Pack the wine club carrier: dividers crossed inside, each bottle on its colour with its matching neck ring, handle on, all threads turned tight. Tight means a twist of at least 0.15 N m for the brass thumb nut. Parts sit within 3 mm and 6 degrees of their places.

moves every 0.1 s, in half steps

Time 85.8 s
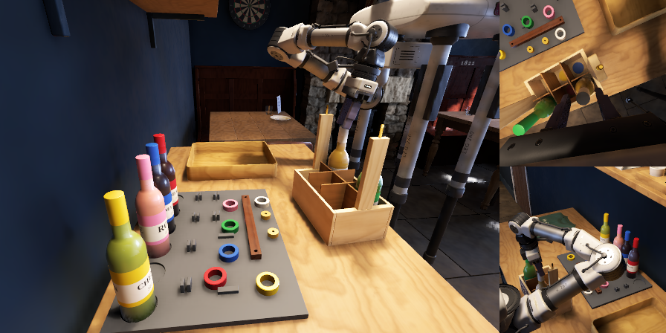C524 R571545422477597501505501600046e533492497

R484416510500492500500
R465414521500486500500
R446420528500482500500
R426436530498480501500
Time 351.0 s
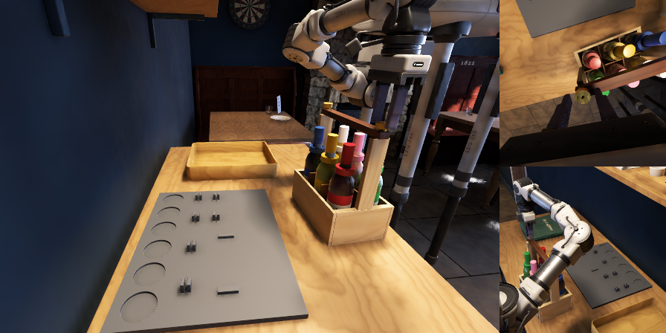C524 R573534373500600501491499600043e541494456

R500484500
R502468499500500500517
R504464501
R511472502500496500500
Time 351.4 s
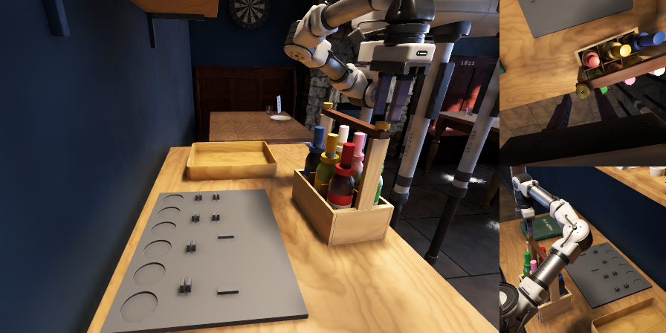C524 R573529373500600501491500600049e542492456

R529480509500490500500
R551484514500482500500e511484496
R579482519500476500500e516482490
R597482521500470500500e519488481
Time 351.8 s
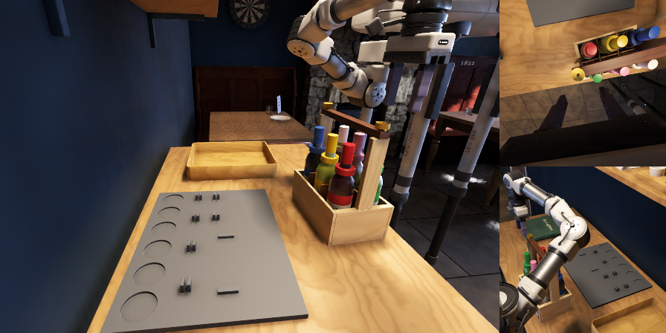C524 R583525376500600500479500598060e544489455

R604482523500468500500e514512463
R602484523500468500500e518514455
R595486522500472500500
R581488518500476500500
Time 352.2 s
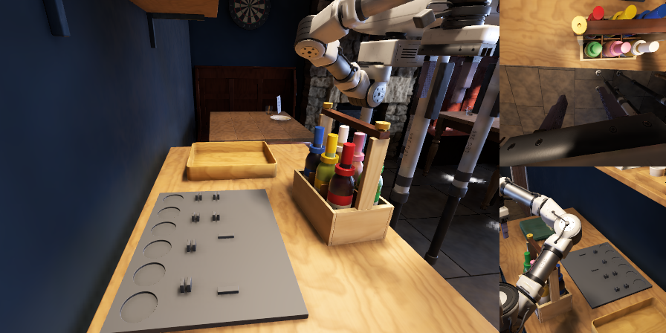C524 R604521381500600500458500591060e548490447

R558492513500484500500
R534496507499490498500
R516498503
R504500501500498500500
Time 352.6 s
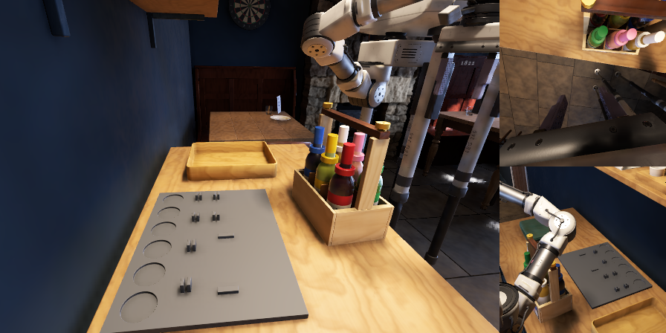C524 R613520383500600500450500587060e551489444

hold
R500500500
hold
hold
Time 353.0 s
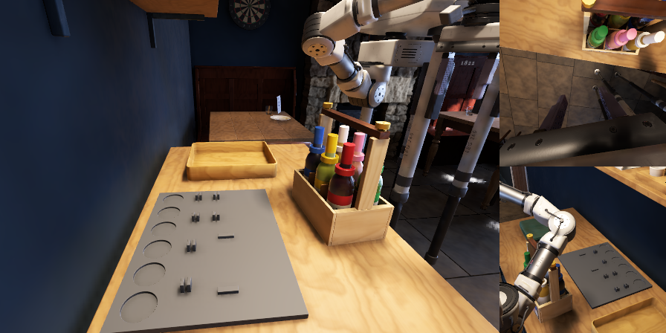C524 R613520383500600500450500586060e551489444

hold
hold
hold
hold
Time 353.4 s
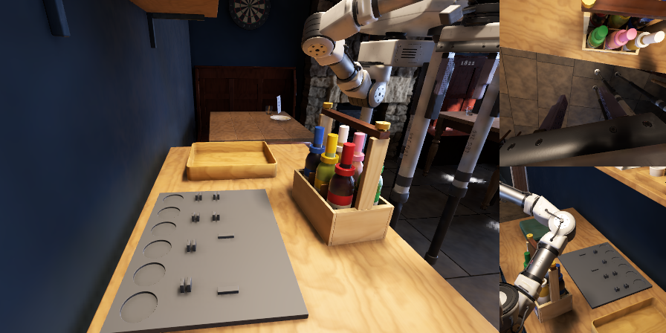C524 R613520383500600500450500587060e551489444

hold
hold
hold
hold
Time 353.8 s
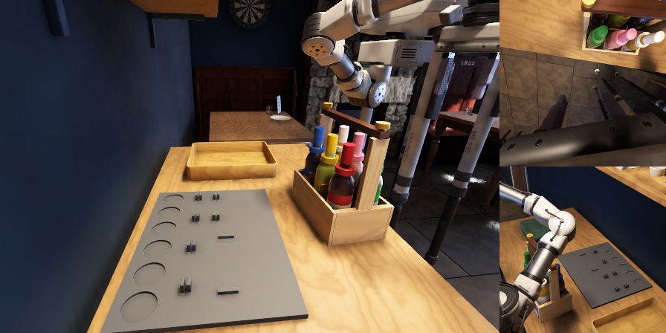C524 R613520383500600500450500587060e551489444

done
